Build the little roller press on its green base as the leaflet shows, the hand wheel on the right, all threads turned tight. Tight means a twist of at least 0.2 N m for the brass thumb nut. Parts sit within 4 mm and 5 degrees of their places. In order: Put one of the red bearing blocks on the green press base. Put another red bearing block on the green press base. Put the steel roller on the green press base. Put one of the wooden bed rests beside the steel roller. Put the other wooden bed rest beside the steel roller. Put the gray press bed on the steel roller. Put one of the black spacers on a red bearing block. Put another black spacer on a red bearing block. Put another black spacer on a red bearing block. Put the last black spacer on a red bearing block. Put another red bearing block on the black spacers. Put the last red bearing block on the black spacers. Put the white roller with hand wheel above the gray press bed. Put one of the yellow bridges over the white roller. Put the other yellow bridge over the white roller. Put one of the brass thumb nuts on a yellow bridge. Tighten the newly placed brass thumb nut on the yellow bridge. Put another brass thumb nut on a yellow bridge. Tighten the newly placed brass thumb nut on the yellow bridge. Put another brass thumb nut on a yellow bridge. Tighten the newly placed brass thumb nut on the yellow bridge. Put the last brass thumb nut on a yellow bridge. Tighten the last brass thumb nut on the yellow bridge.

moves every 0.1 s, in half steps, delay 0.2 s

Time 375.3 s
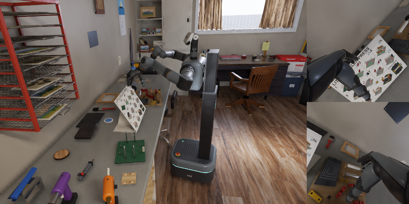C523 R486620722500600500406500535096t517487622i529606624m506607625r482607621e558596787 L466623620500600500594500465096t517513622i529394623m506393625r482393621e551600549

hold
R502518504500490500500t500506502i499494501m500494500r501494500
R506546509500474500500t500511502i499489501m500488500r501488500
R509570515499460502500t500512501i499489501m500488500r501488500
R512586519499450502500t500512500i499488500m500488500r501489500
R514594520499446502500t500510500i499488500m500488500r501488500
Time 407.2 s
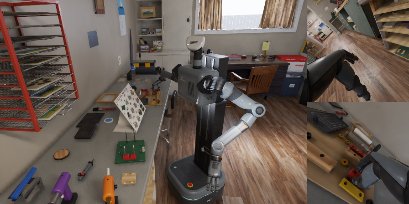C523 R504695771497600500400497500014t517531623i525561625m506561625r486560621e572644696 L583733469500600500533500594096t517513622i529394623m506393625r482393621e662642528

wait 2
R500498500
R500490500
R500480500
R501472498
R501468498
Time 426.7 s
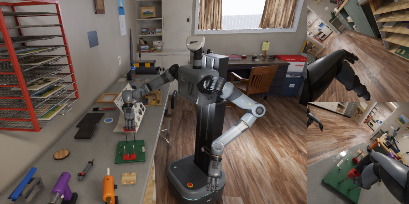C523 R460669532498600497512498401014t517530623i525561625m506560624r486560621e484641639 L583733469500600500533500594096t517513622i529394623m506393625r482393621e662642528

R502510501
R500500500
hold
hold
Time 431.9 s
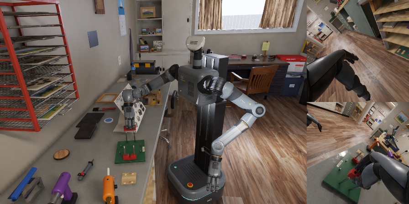C523 R461668533499600498509498400014t517530623i525561625m506560624r486560621e484641640 L583733469500600500533500594096t517513622i529394623m506393625r482393621e662642528

hold
R502500501500496500500
R502502501500494500500
R500504500
R500506500502498501500
R500506500
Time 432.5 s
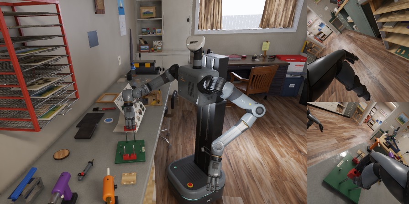C523 R461668533499600497512498401014t517530623i525561625m506560624r486560621e484640640 L583733469500600500533500594096t517513622i529394623m506393625r482393621e662642528

R500504500
R502504501
R502506501
R500508500
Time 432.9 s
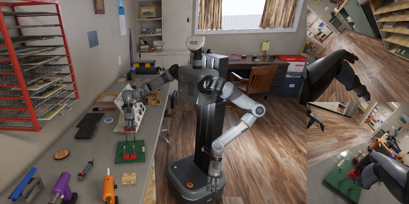C523 R461669533498600498512498401014t517530623i525561625m506560624r486560621e484641639 L583733469500600500533500594096t517513622i529394623m506393625r482393621e662642528

R500512500
R500498500500500500500
hold
hold
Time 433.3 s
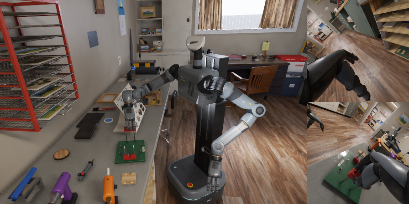C523 R461669533498600498512498401014t517530623i525561625m506560624r486560621e484641639 L583733469500600500533500594096t517513622i529394623m506393625r482393621e662642528

hold
hold
R500500500
hold
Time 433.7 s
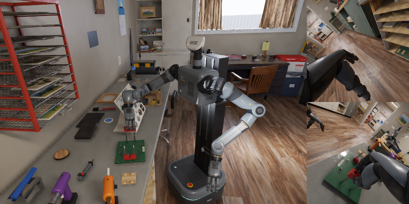C523 R461669533498600498512498401014t517530623i525561625m506560624r486560621e484641639 L583733469500600500533500594096t517513622i529394623m506393625r482393621e662642528

R498502499
R497502498501496498500
R498502499501492498500
R503502499
R503502502500502500500
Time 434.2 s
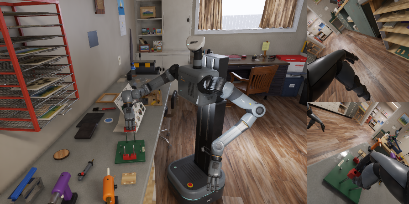C523 R461669532499600498515498401014t517530623i525561625m506560624r486560621e484640639 L583733469500600500533500594096t517513622i529394623m506393625r482393621e662642528

R501502505498508499500
R499502506498512499500
R496502502500514500500
R496500500500512500500
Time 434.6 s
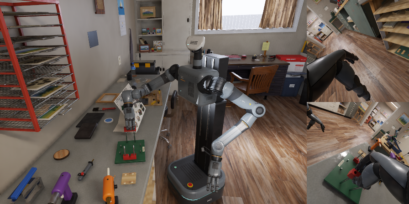C523 R461669533499600498509498400014t517530623i525561625m506560624r486560621e484641640 L583733469500600500533500594096t517513622i529394623m506393625r482393621e662642528

R497500498500506500500
R498502496
R502500497500496500500
R504500498500492500500
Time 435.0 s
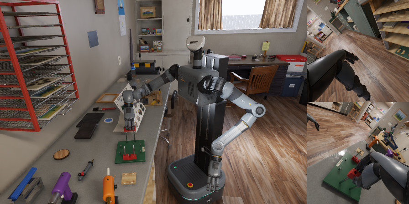C523 R460670533499600498505498400014t517530623i525561625m506560624r486560621e485641640 L583733469500600500533500594096t517513622i529394623m506393625r482393621e662642528

R504502498500488500500
R503502502500488500500
R502502504500490500500
R500502504500494500500
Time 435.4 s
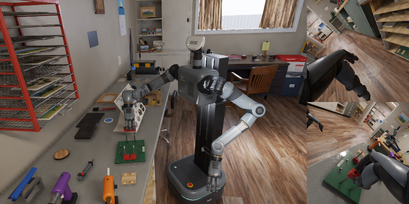C523 R461669532499600498513498401014t517530623i525561625m506560624r486560621e484641639 L583733469500600500533500594096t517513622i529394623m506393625r482393621e662642528

R496500502
R495500501500504500500
R497502498500508500500
R499502497500510500500
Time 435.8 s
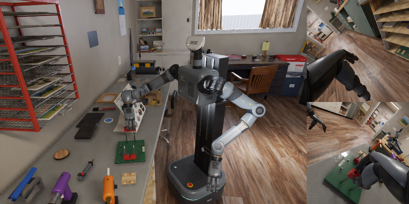C523 R461669533499600498513498401014t517530623i525561625m506560624r486560621e484640639 L583733469500600500533500594096t517513622i529394623m506393625r482393621e662642528

R502500497500510500500
R504502498500508500500
hold
R502500501
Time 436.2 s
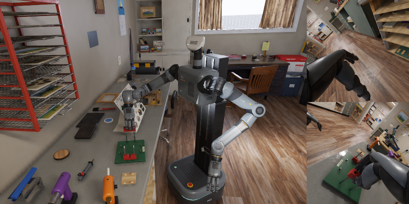C523 R461669532499600498507498400014t517530623i525561625m506560624r486560621e485641640 L583733469500600500533500594096t517513622i529394623m506393625r482393621e662642528

R501502503500498500500
R498502503500494500500
R498502503500492500500
R496502502500492500500
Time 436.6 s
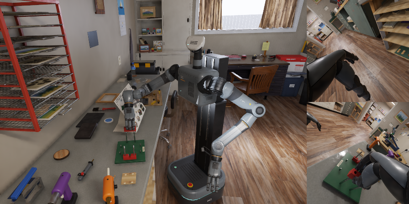C523 R461669533499600498509498400014t517530623i525561625m506560624r486560621e484641640 L583733469500600500533500594096t517513622i529394623m506393625r482393621e662642528

R496500500500494500500
R498500496m500489495r500496499
R499502497500500500500
R502502501500504500500
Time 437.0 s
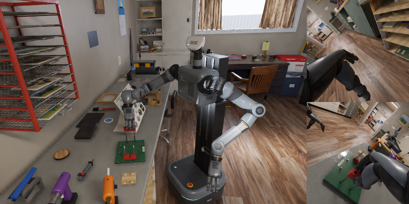C523 R460669533499600498513498401014t517530623i525561625m506560624r486560621e484640639 L583733469500600500533500594096t517513622i529394623m506393625r482393621e662642528

R502500501500506500500
hold
hold
R500492500
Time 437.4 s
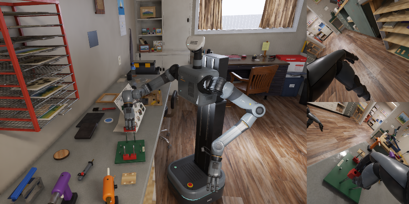C523 R461669533499600498510498401014t517530623i525561625m506560624r486560621e484641639 L583733469500600500533500594096t517513622i529394623m506393625r482393621e662642528

R500486500
R500488500
hold
hold
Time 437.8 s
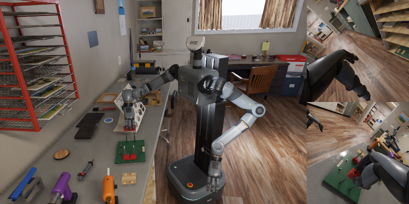C523 R461668533499600498510498401014t517530623i525561625m506560624r486560621e484640639 L583733469500600500533500594096t517513622i529394623m506393625r482393621e662642528

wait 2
R501500503499498502500
R501502503498498503500
R501506503
R500506500
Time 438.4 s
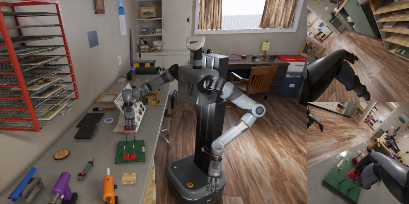C523 R461668533498600497511498401014t517530623i525561625m506560624r486560621e484640640 L583733469500600500533500594096t517513622i529394623m506393625r482393621e662642528

R500506500
R500504500
R500504500
R500506500
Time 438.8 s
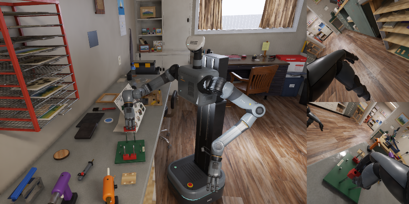C523 R461669533497600497511497401014t517530623i525561625m506560624r486560621e485641640 L583733469500600500533500594096t517513622i529394623m506393625r482393621e662642528

R500510500
R500500500t504529489r500495498
hold
hold
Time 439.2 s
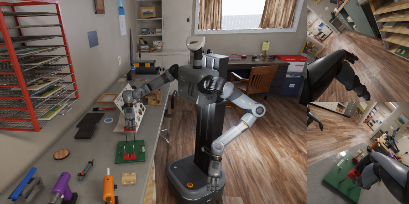C523 R461669533497600497511497401014t517530623i525561625m506560624r486560621e485641640 L583733469500600500533500594096t517513622i529394623m506393625r482393621e662642528

hold
hold
hold
hold
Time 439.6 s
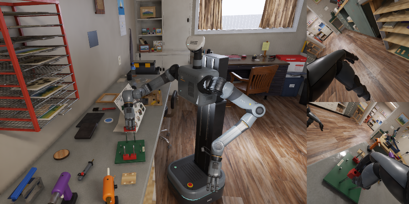C523 R461669533497600497511497401014t518530623i525561625m506560624r486559621e484641640 L583733469500600500533500594096t517513622i529394623m506393625r482393621e662642528

R500500500500498500500
R499500497501494498500
R499502495501492498500
R500502496500492500500
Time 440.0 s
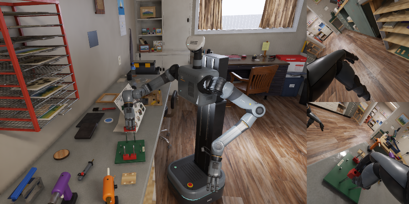C523 R461669533498600498513498401014t518530623i525561625m506560624r486559621e484641640 L583733469500600500533500594096t517513622i529394623m506393625r482393621e662642528

R503500499
R503502502500504500500
R502502504500510500500
R500502504500512500500
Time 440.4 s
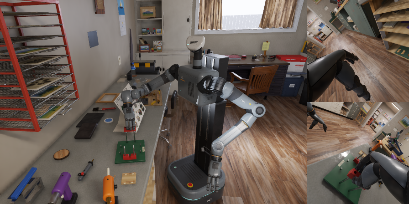C523 R461669532498600498515498401014t518530623i525561625m506560624r486559621e484640639 L583733469500600500533500594096t517513622i529394623m506393625r482393621e662642528

R498502503500512500500t502530488r500497499
R495502501500510500500
R495502497500506500500
R498502496
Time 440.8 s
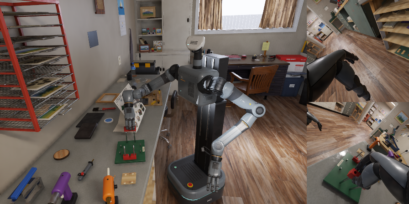C523 R461669533498600498507498400014t517530623i525561625m506560624r486559621e485641640 L583733469500600500533500594096t517513622i529394623m506393625r482393621e662642528

R502500497500496500500
R504500498500490500500
R503502499500488500500
R503502502500488500500
